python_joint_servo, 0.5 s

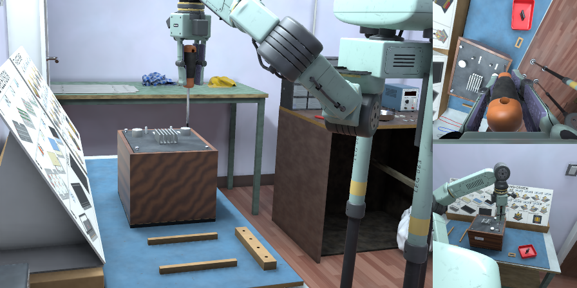R joints -43 113 59 102 58 113 -7, 611 -103 300, 0 0 -100, -90 -43 0, 28. Torso joints 611. Base. Camera 868 1120 441, -25 -94 -24, -97 25 4
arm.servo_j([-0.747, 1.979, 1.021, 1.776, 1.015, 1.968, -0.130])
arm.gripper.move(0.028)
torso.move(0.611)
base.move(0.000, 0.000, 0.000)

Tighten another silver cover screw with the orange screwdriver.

arm.servo_j([-0.732, 1.960, 1.021, 1.765, 1.029, 1.985, 0.961])
arm.gripper.move(0.000)
torso.move(0.612)
